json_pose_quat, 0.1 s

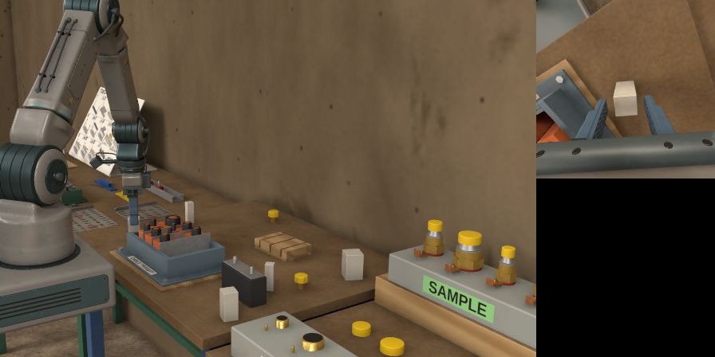R 387 295 62, 1 0 -100, 40 92 0, 48. Base. Camera -293 -1347 629, 53 81 -26, 84 -55 1
{"arm": {"position": [0.387, 0.295, 0.062], "rotation": [0.004, 0.203, 0.979, 0.001], "gripper": 0.048}, "base": [0.000, 0.000, 0.000]}

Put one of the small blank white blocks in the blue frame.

{"arm": {"position": [0.386, 0.295, 0.062], "rotation": [0.005, 0.202, 0.979, 0.003], "gripper": 0.008}}
